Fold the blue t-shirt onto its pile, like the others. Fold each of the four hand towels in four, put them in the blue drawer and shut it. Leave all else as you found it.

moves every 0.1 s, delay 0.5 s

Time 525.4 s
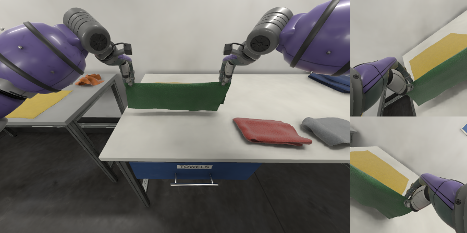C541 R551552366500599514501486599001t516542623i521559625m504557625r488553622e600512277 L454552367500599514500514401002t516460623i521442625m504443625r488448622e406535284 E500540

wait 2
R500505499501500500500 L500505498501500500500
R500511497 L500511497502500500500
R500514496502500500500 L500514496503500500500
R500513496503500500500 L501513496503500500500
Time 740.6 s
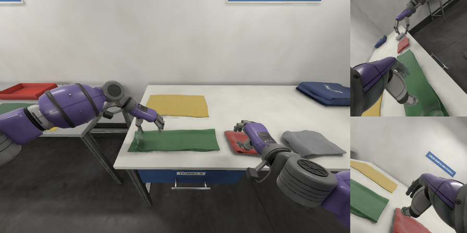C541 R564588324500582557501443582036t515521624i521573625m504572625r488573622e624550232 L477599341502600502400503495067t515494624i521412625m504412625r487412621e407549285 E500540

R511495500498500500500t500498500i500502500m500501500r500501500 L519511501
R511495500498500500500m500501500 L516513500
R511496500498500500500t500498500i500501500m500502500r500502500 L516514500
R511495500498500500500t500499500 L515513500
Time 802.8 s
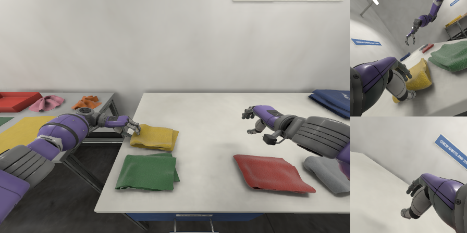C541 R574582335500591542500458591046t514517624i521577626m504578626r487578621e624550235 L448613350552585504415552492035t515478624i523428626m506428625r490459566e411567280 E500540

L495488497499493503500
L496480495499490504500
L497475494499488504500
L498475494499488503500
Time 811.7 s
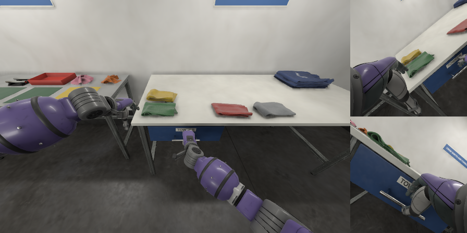C541 R516644364500587550500450587032t515524624i521570625m504571625r487571621e563600261 L452588351504598521483521404096t515512623i521395624m504394626r487393621e390551267 E500540

R500512506
R500510505
hold
hold
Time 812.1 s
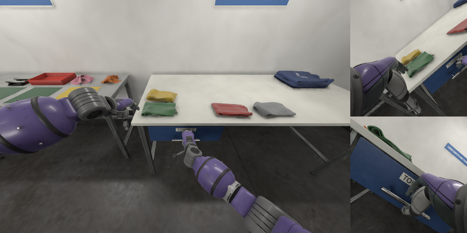C541 R516648367500587550500450587032t515524624i521570625m504571625r487571621e559599262 L452588351504598521483521404096t515512623i521395624m504394626r487393621e390551267 E500540

hold
hold
Rt500502500i500498500m500498500r500498500
Rt500504500m500499500r500497500
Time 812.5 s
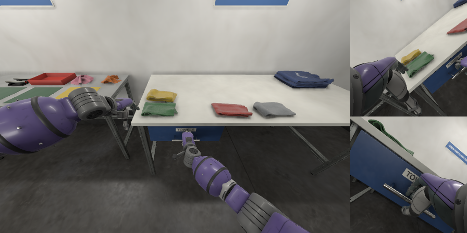C541 R516652369500587550500450587032t515524624i521570625m504571625r487571621e556599264 L452588351504598521483521404096t515512623i521395624m504394626r487393621e390551267 E500540

Rt500501500m500499500r500499500
Rt500504499i500498499m500499499r500499500
Rt500509498i500494499m500496499r500497500
Rt500502500i500497500m500496500r500496500
Rt500505499i500498500m500499500
Rt500497501i500501501m500500501
Rt500501500i500499500r500497500
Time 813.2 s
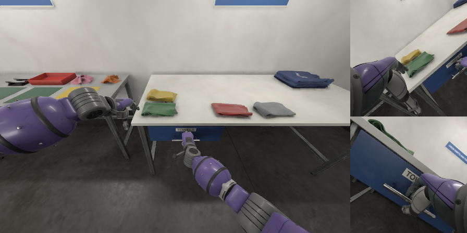C541 R516652369500587550500450587027t515526624i521568625m504569625r487569621e556599264 L452588351504598521483521404096t515512623i521395624m504394626r487393621e390551267 E500540

Rt501509498i500495499m500497500
Rt500501501i500498500m500496500
Rt500504499i500497499m500498499
Rt501510496i500494498m500496498r500496500
Rt499497501i500501501m500499501r501500500
Rt499494502m500499501r500498500
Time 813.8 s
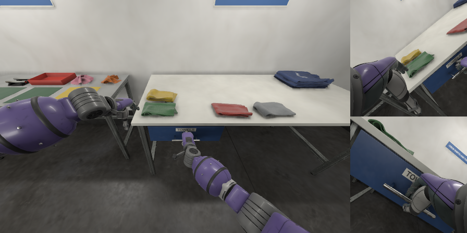C541 R516652369500587550500450587019t515531624i521564625m504566625r487564622e556599264 L452588351504598521483521404096t515512623i521395624m504394626r487393621e390551267 E500540

Rt499497501i500503501m500502501r500498500
Rt501513496i499493497m500496498r500499500
Rt503524491i499487495m501493497
Rt500498500i500501500m500501500r500499500
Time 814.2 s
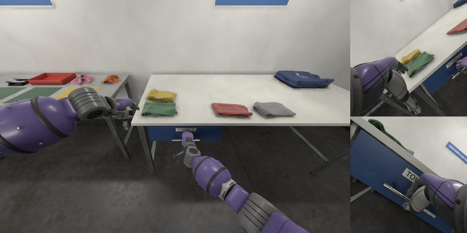C541 R516652369500587550500450587008t516537622i521559624m504562624r487561622e556599264 L452588351504598521483521404096t515512623i521395624m504394626r487393621e390551267 E500540

Rt500503499i500499500m500501500r500497500
Rt501510497i500495499m500499500
Rt502521492i500489496m500495498
Rt503526489i500487495m500493498r500495498
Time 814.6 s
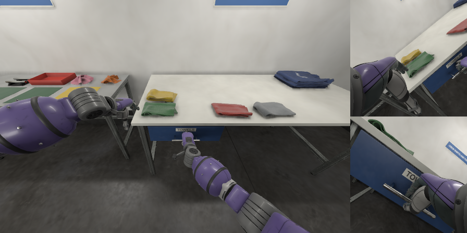C541 R516652369500587550500450587008t515537623i521559624m504561624r488560622e556599264 L452588351504598521483521404096t515512623i521395624m504394626r487393621e390551267 E500540

Rt503526488i499486495m500493498r501494498
Ri499486494
Rt503525488m501494498r501494498
Ri499486494m501494497
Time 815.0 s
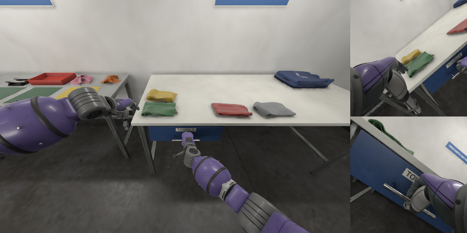C541 R516652369500587550500450587006t515538623i521558624m504560624r488559622e556599264 L452588351504598521483521404096t515512623i521395624m504394626r487393621e390551267 E500540

Rt503526487
hold
hold
hold
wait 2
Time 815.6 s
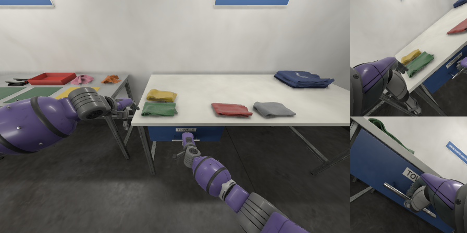C541 R516653369500587550500450587001t516540623i519556624m505556624r488558622e556599264 L452588351504598521483521404096t515512623i521395624m504394626r487393621e390551266 E500540

R500497497e505500500
R500497494e507501497
R500497491e506502494
R500497489e507503492
R500497484
R500497479
R500497475
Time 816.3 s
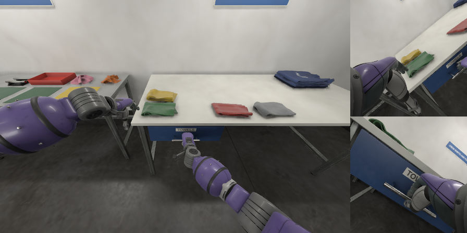C541 R516653368500587550500450587001t515540622i519556624m505557624r488558622e556599264 L452588351504598521483521404096t515512623i521395624m504394626r487393621e390551266 E500540

R500497475
R500497475
R500497475
R500497475t502525488i501485494r500494497
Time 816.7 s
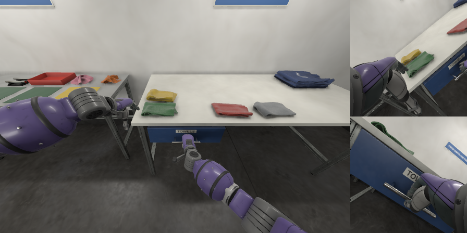C541 R516653363500587550500450587001t515540622i519556624m505557624r488558622e560601259 L452588351504598521483521404096t515512623i521395624m504394626r487393621e390551266 E500540

R500497475e512504484
R500497475e512503484
R500497475
R500497475
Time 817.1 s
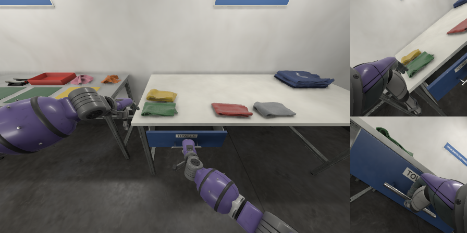C541 R516653353500587550500450587001t515540622i519556624m505557624r488558622e564604252 L452588351504598521483521404096t515512623i521395624m504394626r487393621e390551266 E500540

R500497475
R500497475
R500497475
R500497475
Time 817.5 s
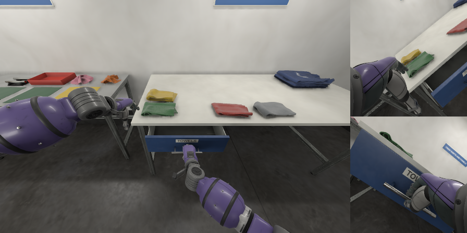C541 R516653344500587550500450587001t516540623i522556624m505557624r487558622e568605245 L452588351504598521483521404096t515512623i521395624m504394626r487393621e390551266 E500540

R500497475e509500484
R501498475e509499485
R501497477
R500497483
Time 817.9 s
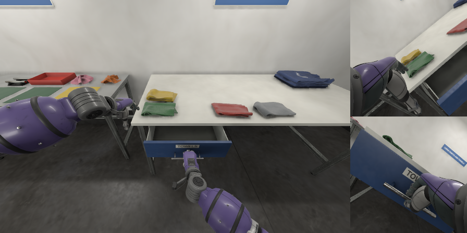C541 R516653335500587550500450587001t515540623i522556624m505557624r487558622e570606238 L452588351504598521483521404096t515512623i521395624m504394626r487393621e390551266 E500540

hold
hold
hold
R501498490
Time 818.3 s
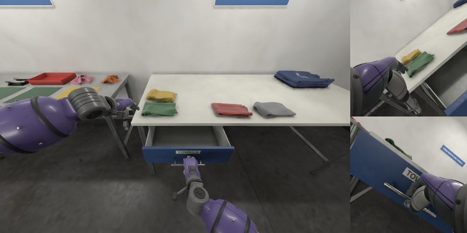C541 R516653326499587550500450587001t516540623i522556624m505557624r487558622e573607232 L452588351504598521483521404096t515512623i521395624m504394626r487393621e390551266 E500540

R501498482
R501498477
R501498478
R501499478
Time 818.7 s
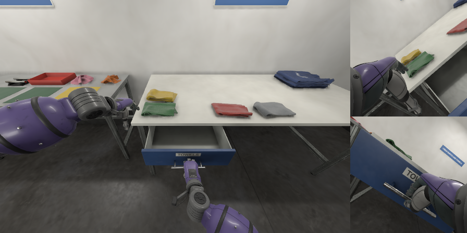C541 R516653324500587550500450587001t516540623i522555624m505557624r487558622e573607231 L452588351504598521483521404096t515512623i521395624m504394626r487393621e390551266 E500540

R501499478e506498487
R501499477e507498487
R501499478
R501499485
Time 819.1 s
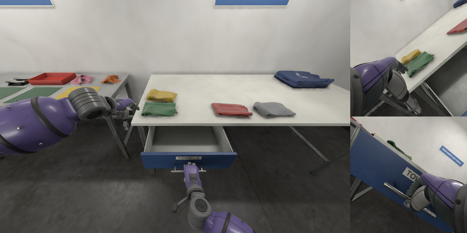C541 R516653317499587550500450587001t516541622i522556624m505557624r487558622e575607226 L452588351504598521483521404096t515512623i521395624m504394626r487393621e390551266 E500540

hold
hold
hold
R501499492
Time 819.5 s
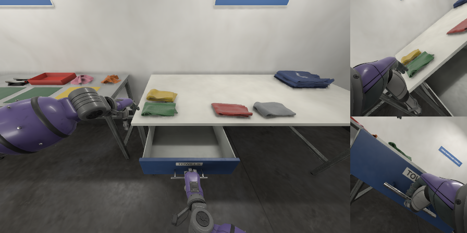C541 R516653309499587550500450587000t516541622i522556624m505557624r487558622e577606221 L452588351504598521483521404096t515512623i521395624m504394626r487393621e390551266 E500540

R501499486
R501499482
R501499482
R501499483
R501499484
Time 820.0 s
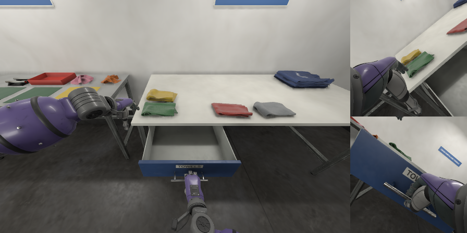C541 R516653308500587550500450587000t516541622i522556624m505557624r487558622e577606220 L452588351504598521483521404096t515512623i521395624m504394626r487393621e390551266 E500540

R501499488t503524489i498484493m500493497r501494498
hold
hold
hold
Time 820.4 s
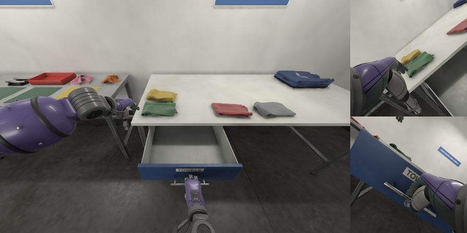C541 R516653303499587550500450587000t516541622i522556624m505557624r487558622e578605216 L452588351504598521483521404096t515512623i521395624m504394626r487393621e390551266 E500540

R501499492
R501499487
R501499484
R501499484e505497493
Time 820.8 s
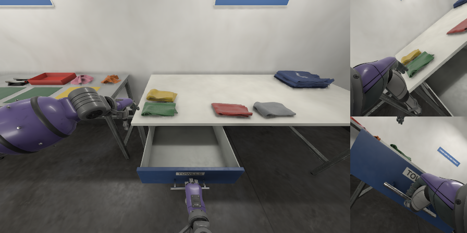C541 R516653300500587550500450587000t516541623i522555624m505556624r487558622e578605214 L452588351504598521483521404096t515512623i521395624m504394626r487393621e390551266 E500540

R501499484
R501499485
R501499489
hold
hold
